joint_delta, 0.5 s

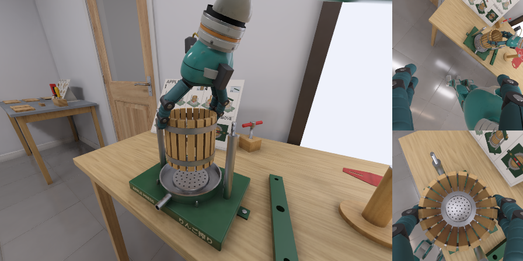R joints 86 37 -64 105 64 -76 138, 493 41 195, 40 31 -86, 61 -79 0, 110, tips 0 -64 146, 12 63 147, -12 63 147. L joints 90 134 -45 109 -40 95 -68, 251 413 485, 37 -30 -88, 3 -94 33, 126, tips 0 75 145, 12 -74 147, -12 -74 147. Torso joints 483. Base. Head 4 21. Camera 201 7 277, 93 7 -36, 8 -100 0

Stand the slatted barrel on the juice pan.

R464492471499453532509485t500520503i500487502m500477502 L501501500500501501500500 B500500500
